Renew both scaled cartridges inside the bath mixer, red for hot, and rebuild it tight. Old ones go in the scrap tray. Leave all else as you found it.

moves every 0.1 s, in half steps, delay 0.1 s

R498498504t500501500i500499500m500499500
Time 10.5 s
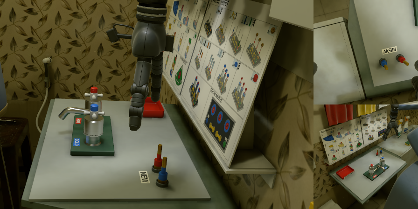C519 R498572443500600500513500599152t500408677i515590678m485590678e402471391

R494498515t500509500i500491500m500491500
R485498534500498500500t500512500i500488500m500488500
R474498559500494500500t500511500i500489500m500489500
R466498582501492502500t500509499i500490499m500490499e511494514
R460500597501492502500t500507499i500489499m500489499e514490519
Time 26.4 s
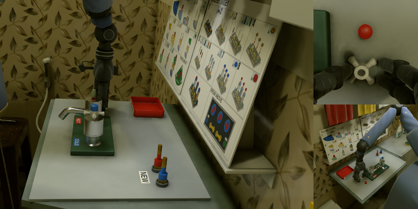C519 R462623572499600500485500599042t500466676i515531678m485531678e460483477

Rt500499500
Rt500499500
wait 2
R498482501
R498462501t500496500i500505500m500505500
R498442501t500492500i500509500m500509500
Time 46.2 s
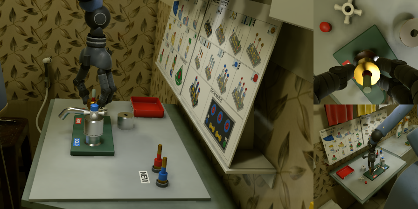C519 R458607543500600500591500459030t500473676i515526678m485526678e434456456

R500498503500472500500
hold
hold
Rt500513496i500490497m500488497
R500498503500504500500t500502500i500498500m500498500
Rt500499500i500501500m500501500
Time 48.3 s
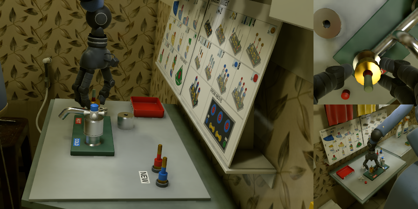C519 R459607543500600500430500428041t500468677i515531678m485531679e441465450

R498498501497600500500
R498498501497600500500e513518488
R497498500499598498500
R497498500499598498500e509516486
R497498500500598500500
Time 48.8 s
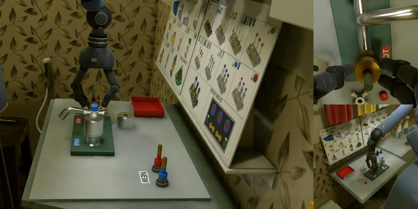C519 R459607542500600500401500511041t500467677i515531678m485531679e444469447

R497498502500598500500e512518489
R497498500498598501500
R496498501498600501500e510516490
R496498501500600500500
R497498502499598498500e510516490
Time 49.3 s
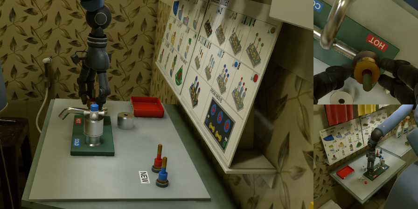C519 R459607542500600500448500585041t500467677i515531678m485531679e446473444

R497498502497598500500
R497498502498598501500t500501500i500499500m500498500e510516493
R497498502500598500500t500505500i500495500m500494500
R497498502499598498500e510516490
R497498502499580498500t500505500i500495500m500494500
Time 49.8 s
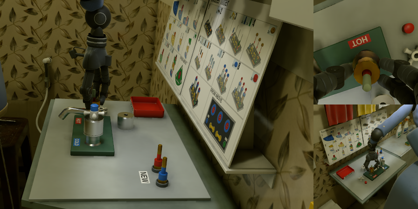C519 R458607542500600500535500594039t500469677i515530678m485530679e449477442

R497498502500542500500t500503499i500497499m500496499
R497500502t500512496i500491497m500490496
R497500502500502500500t500520492i500485495m500483494
R500500503500482500500t500524491i500482494m500480493
R500498503500442500500t500522491e494490505
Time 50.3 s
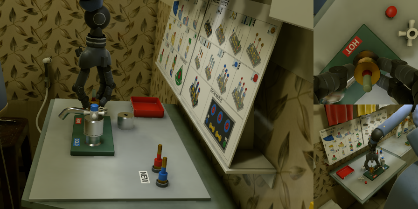C519 R458607542500600500567500574031t500473676i515526678m485526678e450479441

R500498503500412500500t500523491i500482494
R500498503500402500500e491486504
R501498502500402500500
R500498503500402500500e492486506
R500498503500400500500
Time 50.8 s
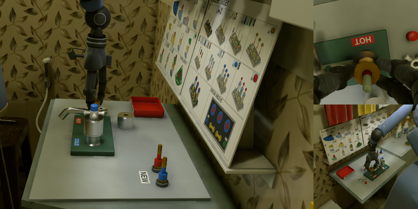C519 R459607542500600500501500600030t500473676i515525678m485526678e448476443

R501498504500400500500e490486507
R501498504500400500500
R501498504500400500500e490484507
R501498504501400502500
R499498506500402500500e492486506
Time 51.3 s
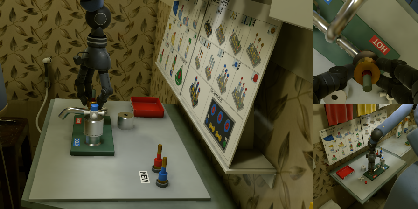C519 R459607542500600500421500561030t500473676i515526678m485526678e445472445

R499498506502402499500e489484508
R499498506502402499500
R499498506501400502500e490486507
R499498506500400500500
R499498506500400500500
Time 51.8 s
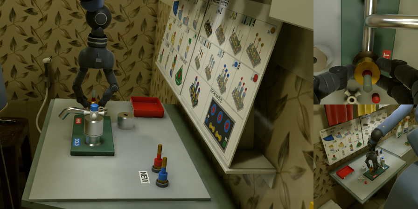C519 R459607542500600500403500475030t500473676i515526678m485526678e442467448

R498498504500400500500e490486507
R498498504503402500500
R496498505503402500500e488484507
R498498504500400500500
R496498505500400500500
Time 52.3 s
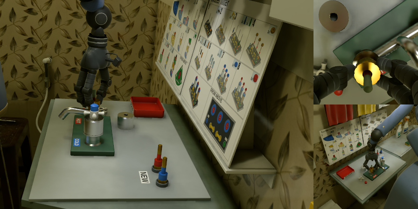C519 R459607543500600500460500408030t500473676i515526678m485526678e439463451

R498498504500402500500e489488506
R497498502503400500500e485484506
R497498502503400500500
R498498501500400500500
R498498501500402500500e487486510
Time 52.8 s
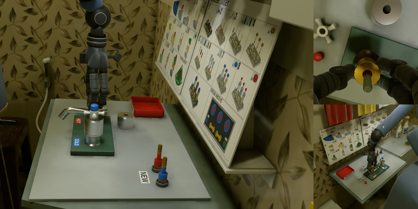C519 R458607543500600500549500413030t500474676i515526678m485526678e436458454

R498498501500402500500
R498498501501404502500e488488507
R500498503501432502500
R500498503
hold
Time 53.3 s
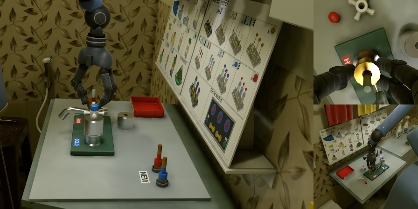C519 R458607543500600500597500476030t500473676i515526677m485526678e432455458

R500498503500500500500
hold
Rt500519493i500485495m500483494
R500498503500502500500t500508497i500493498m500493498
R500498503500504500500t500499500i500501500m500501500
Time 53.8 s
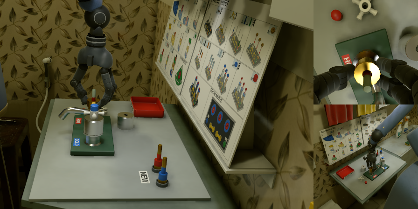C519 R458607543500600500598500479030t500473676i515526677m485526678e432454458

R500498503500506500500t500498500i500502500m500502500
R500498503500508500500t500498500i500503500m500503500
R500498503500536500500t500498500i500503500m500503500
R498498504500572500500e512514489
R500498503500592500500t500499500
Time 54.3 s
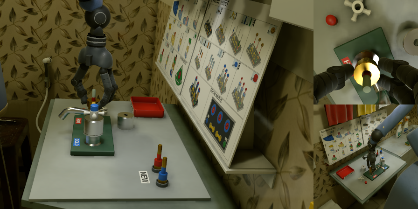C519 R458607543500600500592500460037t500469676i515529678m485530678e433455457

R500498503500598500500e515516486
R500498503500600500500i500501500m500501500
R500496503497600500500t500499500
R500498503497598500500i500501500e514518489
R500498503499598498500
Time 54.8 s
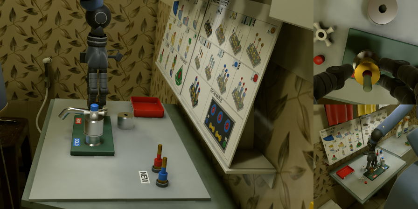C519 R459607543500600500526500403040t500468676i515530678m485531678e437459453

R500498503500598500500e512518486
R500496503500598500500t500499501
R498498501497600500500
R498498501497598500500i500501500e514518489
R500498500499598498500
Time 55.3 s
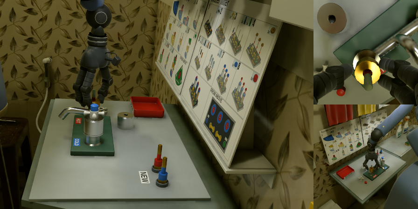C519 R459607543500600500439500420041t500467677i515531678m485531678e440464450

R500498500500598500500e512516486
R500498500500598500500
R498498501499598498500e512518489
R498498501497598500500
R497496500498600501500e509516488
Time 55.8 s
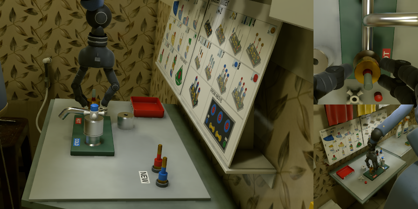C519 R459606543500600500400500498042t500467677i515532678m485531678e443468447

R497498500500600500500
R496498501499598498500e512518489
R496498501497598500500e513518490
R497496502500598500500e510516490
R497498502500598500500
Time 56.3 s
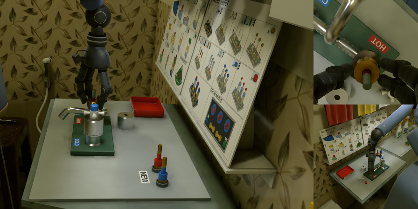C519 R459606542500600500438500578042t500467677i515532678m485531678e445472445

R496498501500598500500e510518490
R496498501498598501500
R497496502498598501500e508516491
R497498502499600498500t500506500i500496501m500494500
R497498502499598498500e510516493
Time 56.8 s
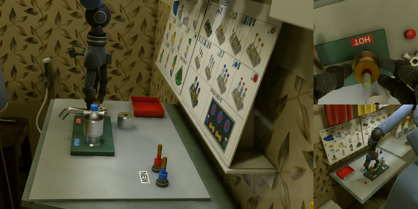C519 R459606542500600500523500597042t500467677i515532678m485531678e448476442

R497498502500586500500t500506500i500495500
R498498504500550500500t500501499i500494499m500499499
R497500502i500494499
R497500502500502500500t500508497m500494498
R497500502500488500500t500517495i500490497m500487497
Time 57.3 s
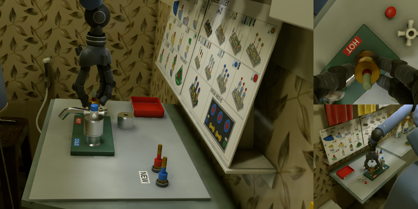C519 R458606542500600500567500575034t500470677i515527678m485528678e450479441

R498500501500452500500t500521494i500487496m500484496e494492505
R500498503500418500500t500520493i500486495
R500498503500402500500t500521492i500484495m500483495e492486506
R500498503500400500500t500525490i500481493m500480493
R500498503500400500500i500482494m500481494e490486507
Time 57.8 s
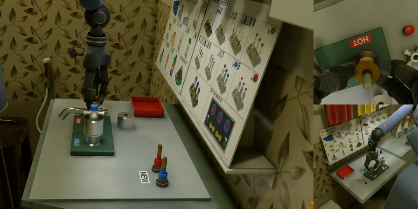C519 R459606542500600500513500599030t500473676i515526678m485526678e448476442

R501498504500400500500
R501496504500400500500e492486509
R501498504500400500500
R501498504500402500500e492486509
R499496506500400500500
